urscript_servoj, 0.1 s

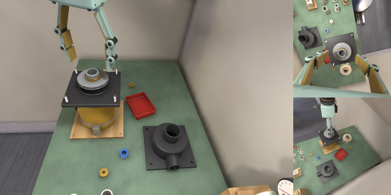R joints 36 38 92 1 48 166, 708 -482 291, 2 -1 -100, 38 93 0, 118. Torso joints 166. Camera 250 -584 581, 70 -14 -70, -10 -99 9
servoj([0.6211, 0.6634, 1.6084, 0.0119, 0.8459, 2.8978])
rq_move(84)
set_torso([0.166])

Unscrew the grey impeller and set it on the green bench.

servoj([0.6200, 0.6761, 1.5966, -0.0027, 0.8701, 2.9346])
